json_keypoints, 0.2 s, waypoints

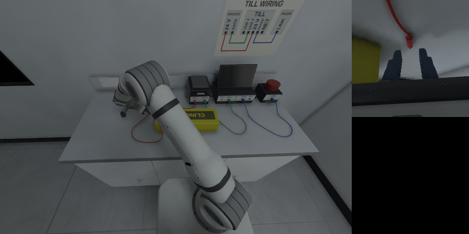R 592 317 838, 39 -42 -82, 74 68 0, 28. Base. Head -1 50. Camera 0 148 1467, 64 -2 -77, -3 -100 0
{"arm": {"points": [545.0, 367.3, 936.6, 573.9, 300.5, 838.1, 609.3, 333.0, 838.3]}, "base": [0.0, 0.0, 0.000], "head": [-0.025, 0.874]}

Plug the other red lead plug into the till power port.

{"arm": {"points": [552.7, 359.0, 917.9, 581.3, 292.0, 819.5, 616.8, 324.4, 819.5]}}
